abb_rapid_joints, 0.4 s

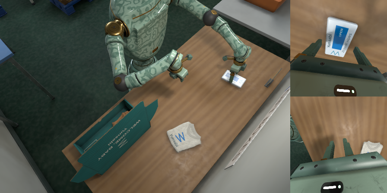R joints 82 40 -59 107 128 -122 15, 491 -150 217, 6 24 -97, 100 -2 6, 28. L joints 84 11 -78 31 98 -89 -128, 686 204 49, 14 0 -99, -9 100 -1, 102. Torso joints 296. Base. Camera 836 -669 1128, -39 29 -87, 71 70 -9
T_ROB_R: MoveAbsJ [81.7,39.7,-59.0,106.5,127.7,-122.1,15.2], vmax, fine, tool0;
T_ROB_R: g_MoveTo 28.2;
T_ROB_L: MoveAbsJ [84.1,11.0,-77.5,31.3,97.6,-89.1,-128.1], vmax, fine, tool0;
T_ROB_L: g_MoveTo 102.2;
Set_torso [295.9];
Set_base [0.0,0.0,0.0];

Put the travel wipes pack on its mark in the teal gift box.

T_ROB_R: MoveAbsJ [81.4,39.8,-58.9,106.5,127.5,-121.9,15.0], vmax, fine, tool0;
T_ROB_L: MoveAbsJ [82.7,3.4,-77.0,15.1,95.4,-81.7,-139.0], vmax, fine, tool0;
T_ROB_L: g_MoveTo 99.2;
Set_torso [297.1];
